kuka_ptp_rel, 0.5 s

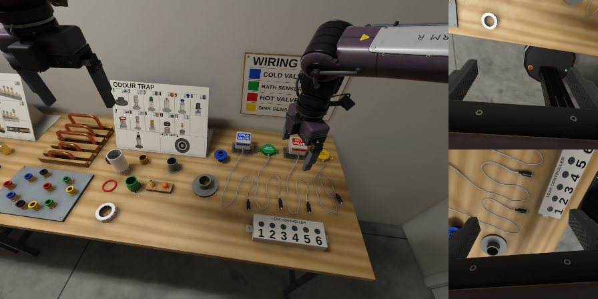R joints 122 27 -126 90 -71 30 41, 528 -167 288, -4 0 -100, -95 -31 4, 110. L joints -16 146 30 98 -83 53 125, 450 305 486, 0 0 -100, 0 -100 0, 110. Torso joints 856. Base. Camera 135 6 715, 67 4 -75, 7 -100 0

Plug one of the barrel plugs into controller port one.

R: PTP_REL {A1 -10.24, A2 2.42, A3 3.26, A4 -0.69, A5 1.33, A6 -8.84, A7 -35.23}
L: PTP_REL {A1 0.10, A2 0.15, A3 -0.04, A4 -0.15, A5 -0.15, A6 0.19, A7 -0.20}
SET_torso({t1 -1.3})
